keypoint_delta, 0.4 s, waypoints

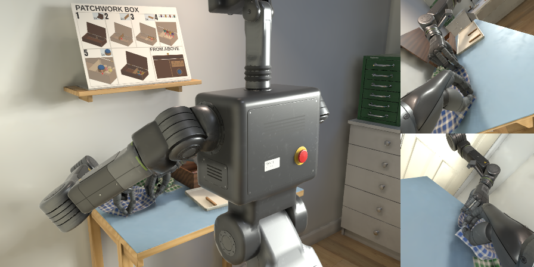R -179 562 1224, -28 94 -20, -75 -34 -56, 0, tips 16 45 121, 23 58 124, 6 55 123, -10 43 56, -22 42 51. L -272 585 1147, 8 99 6, -76 10 -64, 0, tips 16 -43 122, 24 -57 125, 6 -55 124, -10 -43 56, -22 -42 51. Base. Camera 604, 0 26 97, 100 2 0

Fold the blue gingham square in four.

R510474482512504509505503503t501507498i499494498m500497498r500500500l501499500 L492478486523499521530491525t500489496i499507498m500505498r499501501l501500501 B500500500
